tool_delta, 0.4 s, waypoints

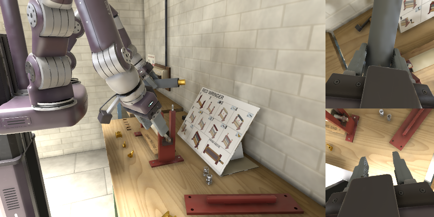R -22 222 531, 38 83 40, 71 2 -70, 52. L -38 217 1157, 62 78 7, -25 28 -93, 52. Base. Camera 499, 0 30 95, 100 1 0

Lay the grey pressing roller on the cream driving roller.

R499500500 L606539452482512546488
